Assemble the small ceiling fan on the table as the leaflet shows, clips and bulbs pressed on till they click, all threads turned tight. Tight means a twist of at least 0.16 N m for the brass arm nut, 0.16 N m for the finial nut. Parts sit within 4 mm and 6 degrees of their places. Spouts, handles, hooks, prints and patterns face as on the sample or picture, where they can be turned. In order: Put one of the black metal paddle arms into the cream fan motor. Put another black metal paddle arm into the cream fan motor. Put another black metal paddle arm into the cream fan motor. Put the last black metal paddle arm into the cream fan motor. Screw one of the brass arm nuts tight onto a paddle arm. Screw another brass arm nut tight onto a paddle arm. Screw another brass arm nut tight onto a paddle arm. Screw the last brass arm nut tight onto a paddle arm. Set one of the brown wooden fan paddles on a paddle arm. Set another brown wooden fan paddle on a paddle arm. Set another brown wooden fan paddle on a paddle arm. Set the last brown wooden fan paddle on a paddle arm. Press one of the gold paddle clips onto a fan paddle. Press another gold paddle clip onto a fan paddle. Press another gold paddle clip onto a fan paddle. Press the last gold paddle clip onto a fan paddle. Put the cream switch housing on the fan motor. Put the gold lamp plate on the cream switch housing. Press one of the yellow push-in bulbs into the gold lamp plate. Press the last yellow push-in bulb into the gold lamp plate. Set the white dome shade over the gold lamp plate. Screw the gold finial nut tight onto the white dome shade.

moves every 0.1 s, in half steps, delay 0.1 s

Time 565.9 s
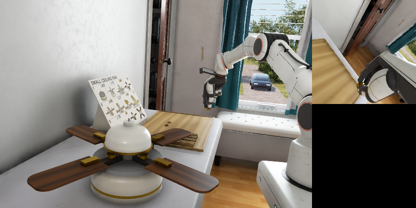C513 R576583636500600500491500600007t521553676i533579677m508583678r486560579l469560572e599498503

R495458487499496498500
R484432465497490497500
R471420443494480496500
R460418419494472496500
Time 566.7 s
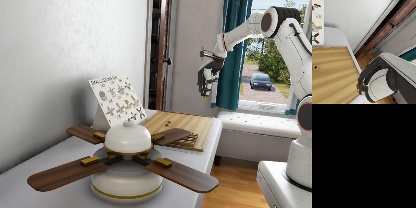C513 R565560613505600495465506594007t521553676i533578678m509583678r485560579l469560572e598477487

R444462386490460495500
R444466385490460495500m500494497
R443468383488458498500
R446470386489458500500
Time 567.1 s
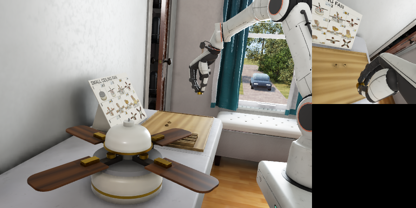C513 R553552589512599493440513579006t521553676i533578677m509583678r485561579l469560572e597465472

R446474384491458499500
R445476382491458499500
R443476378492456501500
R444478380492456501500
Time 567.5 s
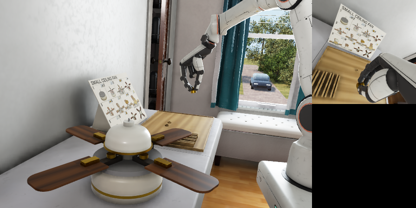C513 R541546564516599493419517556006t521553676i533578677m509583678r485561579l469560572e597459460

R447480381494456502500
R445482378493456503500
R445484378493456505500
R446486379493456505500
